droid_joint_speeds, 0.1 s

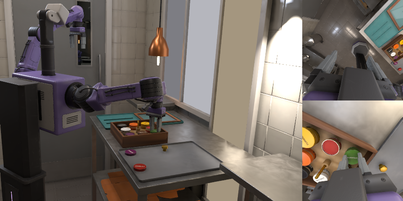R joints 136 70 36 112 -53 -91 58, 453 -353 69, 1 -1 -100, 6 -100 1, 32. L joints 160 5 -5 51 51 -140 48, 496 310 473, 0 0 -100, 0 -100 0, 94. Torso joints 766. Base. Camera -774 -1155 561, 81 55 -22, 57 -82 4

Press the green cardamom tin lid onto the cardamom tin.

[0.00, 0.00, 0.00, -0.01, 0.01, 0.00, 0.00, 0.66, -0.01, 0.00, 0.00, -0.02, 0.02, -0.02, 0.02, 0.00, -0.002, 0.000, 0.000, 0.00]
